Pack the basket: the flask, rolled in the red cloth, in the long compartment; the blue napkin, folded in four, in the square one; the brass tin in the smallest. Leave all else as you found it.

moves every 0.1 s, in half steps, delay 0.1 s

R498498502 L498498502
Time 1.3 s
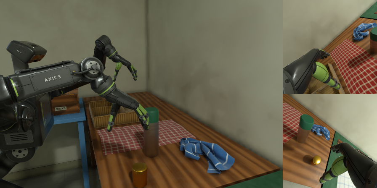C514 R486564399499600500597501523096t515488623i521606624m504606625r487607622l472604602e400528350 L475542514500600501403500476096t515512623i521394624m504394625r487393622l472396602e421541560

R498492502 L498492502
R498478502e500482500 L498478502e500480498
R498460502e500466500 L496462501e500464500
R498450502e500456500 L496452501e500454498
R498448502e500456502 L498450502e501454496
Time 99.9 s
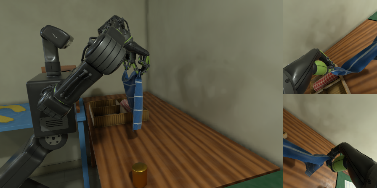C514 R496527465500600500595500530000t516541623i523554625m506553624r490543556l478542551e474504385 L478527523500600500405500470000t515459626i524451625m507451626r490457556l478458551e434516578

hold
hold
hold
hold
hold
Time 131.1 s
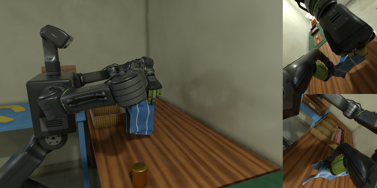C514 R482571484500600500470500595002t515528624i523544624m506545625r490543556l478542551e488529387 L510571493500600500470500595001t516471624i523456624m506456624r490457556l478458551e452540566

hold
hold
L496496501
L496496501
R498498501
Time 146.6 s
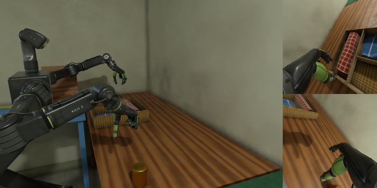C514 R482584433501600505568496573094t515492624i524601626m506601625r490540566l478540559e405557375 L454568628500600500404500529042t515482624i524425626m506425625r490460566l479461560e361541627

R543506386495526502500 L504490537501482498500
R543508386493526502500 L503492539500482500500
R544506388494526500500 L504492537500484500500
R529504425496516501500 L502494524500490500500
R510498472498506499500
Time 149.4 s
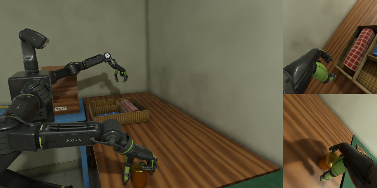C514 R495611403500600500584500554088t515496625i524599626m506598625r490540566l478540559e402557375 L455565638500600500401500513042t515482624i524425626m506425625r490460566l479461560e363540626

Rt500504500i500497500m500495500
Rt500504500i500496500m500495500
Rt500504500i500495500m500495500
Rt500504500m500495500
Rt500504500i500496500m500495500
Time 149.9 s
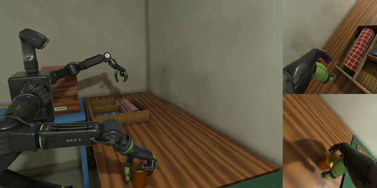C514 R495611403500600500584500554076t515501625i524593626m506591625r490540566l478540559e402557375 L455565638500600500401500513042t515482624i524425626m506425625r490460566l479461560e363540626

Rt500504500i500496500m500495500
Rt500504500i500496500m500495500
Rt500504500i500496500m500495500
Rt500504500i500496500m500495500
Rt500504500i500496500m500495500
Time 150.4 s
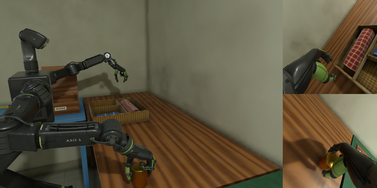C514 R495611403500600501584500554062t515508625i524587626m506583625r490540566l478540559e402557375 L455565638500600500401500513042t515482624i524425626m506425625r490460566l479461560e363540626

Rt500504500i500496500m500495500
Rt500504500i500495500m500495500
Rt500504500i500495500m500495500
Rt500504500i500495500m500501500
Rt500499500i500495500m500501500
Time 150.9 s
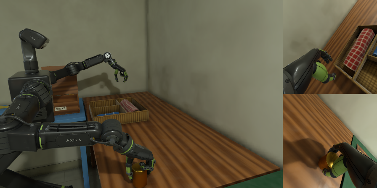C514 R495610403500600501584500554052t515512625i524580626m506578626r490540565l478540559e402557375 L455565638500600500401500513042t515482624i524425626m506425625r490460566l479461560e363540626

Ri500495500
Rt500501500i500499500m500499500
Rt500513499i499495499m500494499r500500499l501500499
Rt501524496i499490498m500489497r500500497l501500497
Rt502530493i499486497m500486496
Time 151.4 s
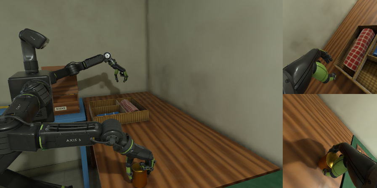C514 R495611403500600500584500554048t515514625i524576625m506577625r490540565l479540559e402557375 L455565638500600500401500513042t515482624i524425626m506425625r490460566l479461560e363540626

Ri499486497r500500497l501500497
Rt502529493i498484497m500484496r500500497l500500498
Rl500500498
Rr500500497l500500498
R499492502
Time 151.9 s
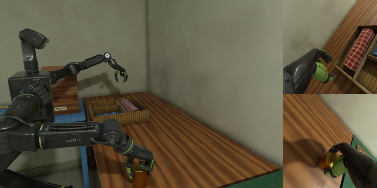C514 R495611403500600501584500554046t515515624i524575625m506577625r490540560l479540555e402557375 L455565638500600500401500513042t515482624i524425626m506425625r490460566l479461560e363540626

R496466511t502530493m499485496r500501497l500501498
R492436523e500502500
R485428537498494499500e500504500 Le496492501
R480434555500490500500r499501499l500501498e504502501
R475448576500484500500
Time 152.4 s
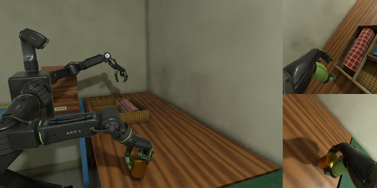C514 R493599409500600500583500556046t515515624i524575625m505576625r490541557l478541552e402558375 L455566638500600500401500513042t515482624i524425626m506425625r490460566l479461560e363539626

R469458593500478500500
R465466604500474500500r500502499
R462470612500472500500
R461472616500472500500
R460472617502472501500
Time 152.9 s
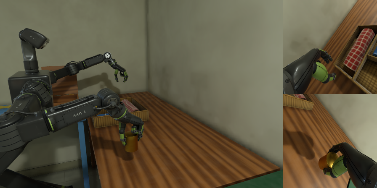C514 R485590432500600500570500571046t515515624i524575625m505576625r490543556l478542551e406555375 L455566638500600500401500513042t515482624i524425626m506425625r490460566l479461560e363539626

R460474617502470501500
R461474616502470501500
R461474616502472501500
R461474616500472500500
R461476616500474500500e572454547
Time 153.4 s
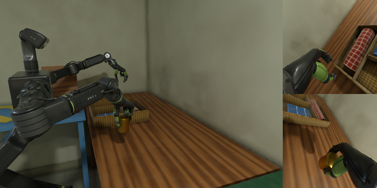C514 R473583467500600500546500589046t515515624i524575625m505576625r490543556l478542551e425545384 L456566638500600500401500513042t515482624i524425626m506425625r490460566l479461560e363539626

R461482616502478501500
R461486616503482499500
R458492617500484500500
R458494617500488500500
R460494617503488499500e564456599
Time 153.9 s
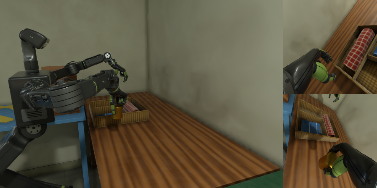C514 R462580499500600499528501596046t515515624i524575625m505576625r490543556l478542551e445533404 L455566638500600500401500513042t515482624i524425626m506425625r490460566l479461560e363539626

R461494616503488499500e556456605
R461494616502488501500e549464611
R461494616502488501500e541472617
R463496616503488499500e531478622
R463494616503488499500e520480622
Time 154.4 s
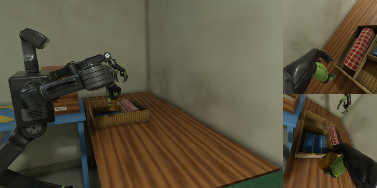C514 R451580531500600499517501599046t515515624i524575625m505576625r490543556l478542551e457523435 L455566638500600500401500513042t515482624i524425626m506425625r490460566l479461560e362539626

R461494616503488499500
R461494614501488498500
R463494614501488498500
R465494615503488499500e485506618
R465494615503488499500e476508615
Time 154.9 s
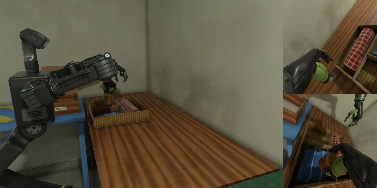C514 R440580563500600499505501600046t515515624i524575625m505576625r490543556l478542551e457522468 L455566639500600500401500513042t515482624i524425626m506425625r490460566l479461560e362539626

R464494612503490499500e470516613
R465498609502490501500
R470508602503490499500e464550600
R473520592503494499500e462570593
R478532579e459562579
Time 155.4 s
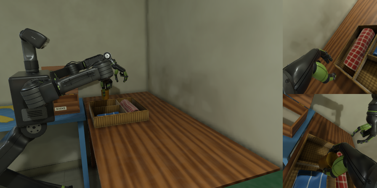C514 R429581593500600499495501600046t515515624i524575625m505576625r490543556l478542551e447533497 L455566639500600500401500513042t515482624i524425626m506425625r490460566l479461560e362539626

R483538566501498498500
R491526537
hold
R508496494503502499500
hold
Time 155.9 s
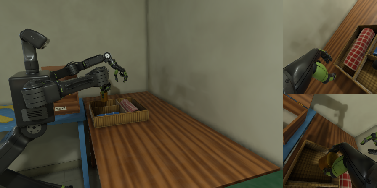C514 R425588605500600499493501600046t515515624i524575625m505576625r490543556l478542551e441539506 L455566639500600500401500513042t515482624i524425626m506425625r490460566l479461560e363539626

R503502497
R500524500
R498548499
R499556497e501550503
R499552497
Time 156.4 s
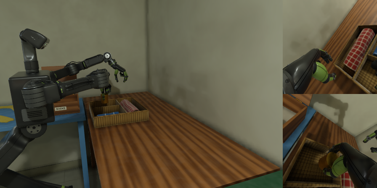C514 R425593606500600500494500600046t515515624i524575625m505576625r490543556l478542551e441542506 L455566639500600500401500513042t515482624i524425626m506425625r490460566l479461560e363539626

R499546497
R499542497e495538502
R499536497e494542504
R499528497
R499516497
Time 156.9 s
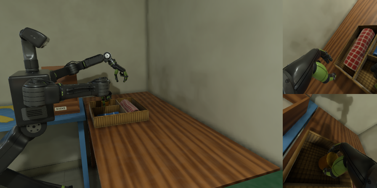C514 R425606606500600500494500600046t515515624i524575625m505576625r490543556l478542551e441553506 L455566639500600500401500513042t515482624i524425626m506425625r490460566l479461560e362538626

R499500497
hold
hold
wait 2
R499496496
R500496494
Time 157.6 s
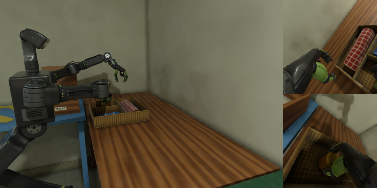C514 R425609606500600500494500600046t515515624i524575625m505576625r490543556l478542551e441555506 L455566639500600500401500513042t515482624i524425626m506425625r490460566l479461560e362539626

R500496494
hold
hold
Rt501524495i498487497m501488496
Rt500509499i499495499m501495499
Rt500499500i500501500m500501500
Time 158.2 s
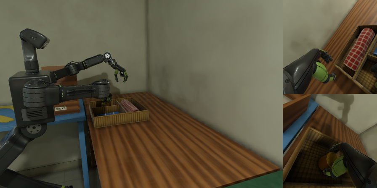C514 R426609605500600500494500600047t515514624i524575625m506576625r490543556l478542551e441555506 L455566639500600500401500513042t515482624i524425626m506425625r490460566l479461560e362539626

Rt500497500i500503500m499503500
Rt500496500i500505500m499505500
Rt500487500i500516500m500515500r500499502l500499501
Rt500489500i500514500m501513500r500498506l501498505
Rt500494500i500509500m501508500r500499505l500499504
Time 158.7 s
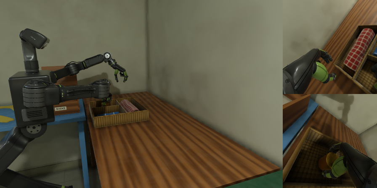C514 R425609605500600500494500600073t515502625i524590626m505590626r490542558l478540552e441555506 L455566638500600500401500513042t515482624i524425626m506425625r490460566l479461560e362539626

Rr500499503l501499506
Rr500498503
R499494497r500498503l501499504
R499464497r500499503l500500502
R499426497
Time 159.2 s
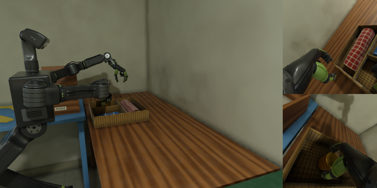C514 R425608605500600500494500600076t514501625i524592626m506592626r490539564l479539559e441555506 L455566639500600500401500513042t515482624i524425626m506425625r490460566l479461560e362539626

R500408494r500501501
R500408489r500501501
R502416477
R504424459e521456471
R508436435e534446446
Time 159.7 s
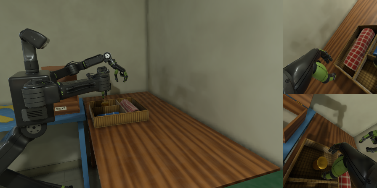C514 R426583601500600500494500600076t514501625i524592626m506592626r490540566l479539560e445542502 L455566639500600500401500513042t515482624i524425626m506425625r490460566l479461560e362539626

R511446417e541444428
R513454405e542458419
R515456399e539472414
R516458397e534480410
R514460401
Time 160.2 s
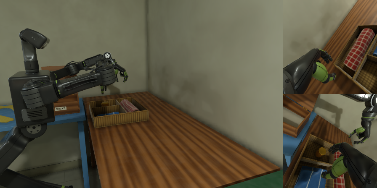C514 R430572579500600501494499600076t514501625i524592626m506592626r490540566l479539560e454532484 L455566638500600500401500513042t515482624i524425626m506425625r490460566l479461560e362539626

R508474435
R502490475
hold
hold
R499500497
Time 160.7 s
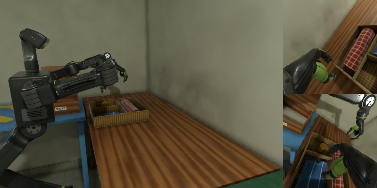C514 R432568568500600500494500600076t514501625i524592626m506592626r490540566l479539560e458530472 L455566639500600500401500513042t515482624i524425626m506425625r490460566l479461560e362539626

hold
hold
R499500496
hold
hold
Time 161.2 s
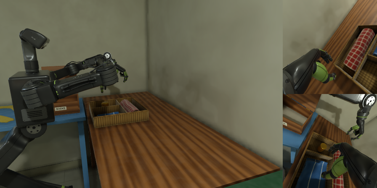C514 R432568568500600500494500600076t514501625i524592626m506592626r490540566l479539560e458530472 L455566638500600500401500513042t515482624i524425626m506425625r490460566l479461560e362539626

hold
hold
hold
hold
hold
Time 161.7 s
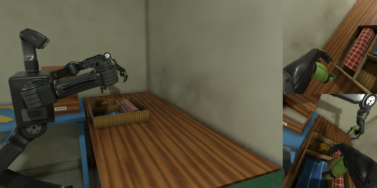C514 R432568568500600500494500600076t514501625i524592626m506592626r490540566l479539560e458530471 L455566638500600500401500513042t515482624i524425626m506425625r490460566l479461560e362539626

hold
hold
hold
hold
hold
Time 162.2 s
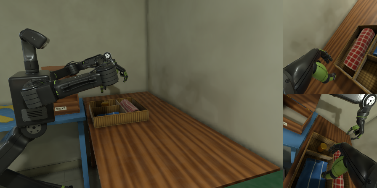C514 R432568568500600500494500600076t514501625i524592626m506592626r490540566l479539560e458530471 L455566638500600500401500513042t515482624i524425626m506425625r490460566l479461560e362539626

done
